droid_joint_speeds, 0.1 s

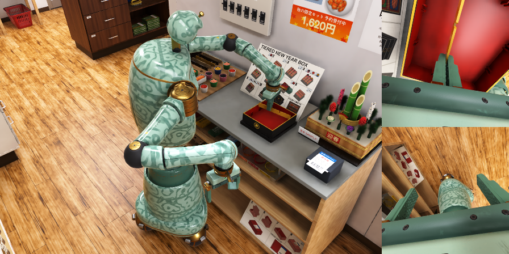R joints 105 135 -93 128 -130 114 -154, 165 -548 159, 1 0 -100, -94 -34 -1, 110. L joints 101 2 -109 64 126 -87 36, 555 2 83, 0 0 -100, -76 -65 1, 2. Torso joints 292. Base. Camera -39 -1273 1112, 10 76 -65, 99 -16 -4

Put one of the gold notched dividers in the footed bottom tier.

[0.00, 0.00, 0.00, -0.01, 0.00, 0.00, -0.01, 0.00, -0.12, 0.00, 0.09, -0.09, -0.09, -0.06, -0.50, 1.00, 0.000, 0.000, 0.000, 0.00]
